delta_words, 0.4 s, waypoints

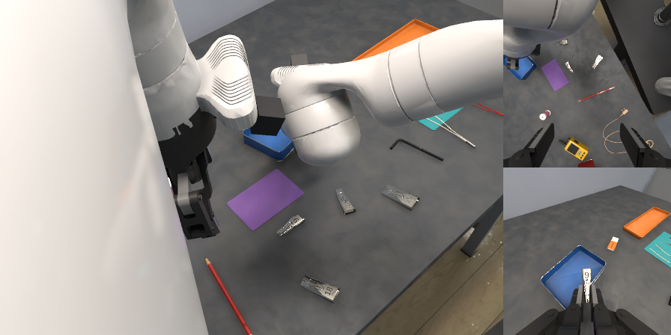R 42 529 540, -2 70 71, 100 0 3, 9. L -80 362 268, 7 99 9, 14 8 -99, 85. Camera 640, -6 77 63, 100 8 0

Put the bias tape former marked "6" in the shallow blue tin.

R left 27 down 26 away 77 cw 9 close 1 L right 0 tipaway 0
